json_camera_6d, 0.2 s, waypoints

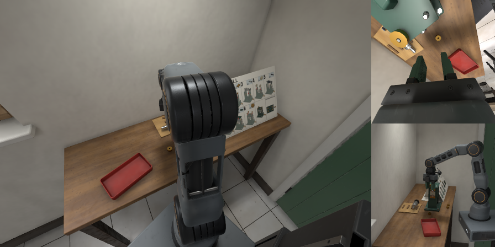R -54 -22 684, 0 69 72, 7 72 -69, 34. Base. Head -45 46. Camera 1443, 0 -70 -72
{"arm": {"position": [-0.054, -0.022, 0.684], "rotation": [0.998, -0.050, 0.048, 0.069, 0.718, -0.693], "gripper": 0.034}, "base": [0.000, 0.000, 0.000], "head": [-0.790, 0.801]}

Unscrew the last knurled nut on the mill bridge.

{"arm": {"position": [-0.037, -0.053, 0.672], "rotation": [0.936, 0.251, -0.245, -0.351, 0.674, -0.650], "gripper": 0.034}, "base": [0.000, 0.000, 0.000], "head": [-0.789, 0.801]}
